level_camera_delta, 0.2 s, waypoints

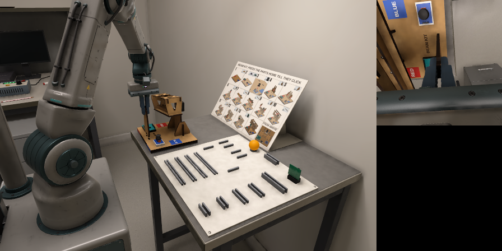R -176 370 921, 0 100 0, -91 0 -41, 5. Base. Camera 1370, 0 43 90, 100 1 0

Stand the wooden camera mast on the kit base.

R500504500500500500495 B500500500
